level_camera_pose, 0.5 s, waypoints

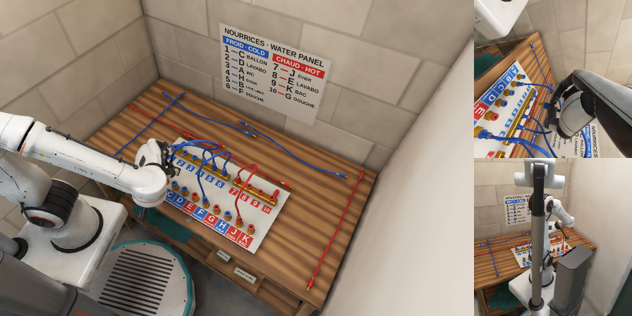R -228 861 609, 42 73 54, -78 -1 62, 0, tips 26 52 155, 27 82 159, 9 64 89, -14 61 80, -31 59 73. Base. Camera 1124, 0 80 59, 100 0 0
R443715402542573554422499562000t500500500i500500500m500500500r500500500l500500500 B500500500

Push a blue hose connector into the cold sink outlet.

R465731387552557564421503561000t501522485i503477485m500499500l501500501
